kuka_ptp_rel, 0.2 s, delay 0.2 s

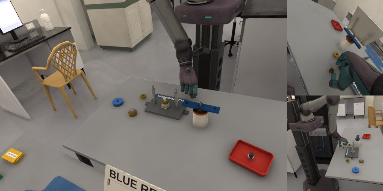R joints 14 75 17 125 -18 -45 -36, 372 112 22, 0 0 -100, 78 63 0, 17, tips 17 25 106, 17 70 108, 6 43 74, -10 40 66, -21 39 59. Torso joints 892. Base. Camera 1027 426 578, -58 -56 -60, -60 79 -15

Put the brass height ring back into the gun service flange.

GRIP(17.2)
